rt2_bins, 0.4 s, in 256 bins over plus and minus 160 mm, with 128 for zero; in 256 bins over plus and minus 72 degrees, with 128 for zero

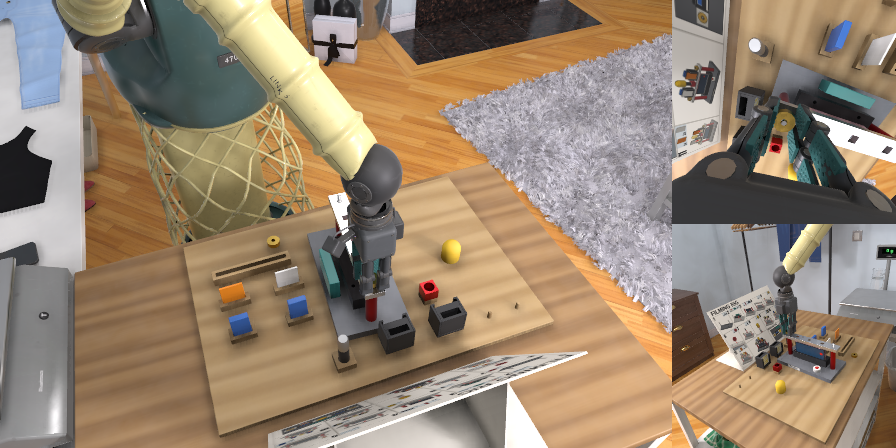R 787 -41 157, 0 0 -100, -96 28 0, 23. Base. Camera 1250 -379 894, -59 35 -73, 55 84 -4

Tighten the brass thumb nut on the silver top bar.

0 128 128 128 128 128 128 169 128 128 128
